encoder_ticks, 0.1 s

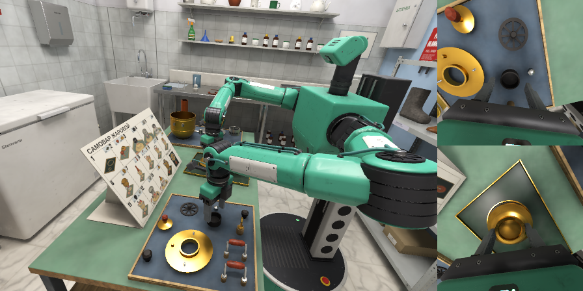R joints 96 18 -102 96 -86 79 -63, 558 -1 55, 0 0 -100, -64 -77 0, 64. L joints 112 62 -122 111 96 -75 10, 533 356 58, 0 0 -100, -58 -81 0, 66. Torso joints 536. Base. Camera 557 852 541, -3 -90 -44, -100 0 8
3137,2251,892,3143,1071,2951,1334,64,3327,2750,656,3307,3135,1196,2157,66,536,0,0,2048

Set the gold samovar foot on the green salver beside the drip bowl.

3137,2250,892,3143,1071,2951,1334,54,3324,2751,656,3308,3132,1199,2158,66,536,0,0,2048
